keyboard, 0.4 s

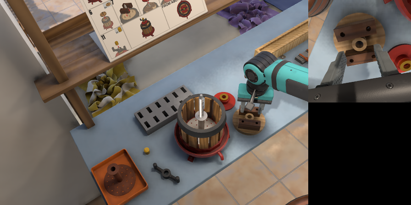R 239 901 598, 0 100 0, -97 0 22, 50. Camera 989, -11 80 59, 99 13 0

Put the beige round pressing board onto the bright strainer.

> f32
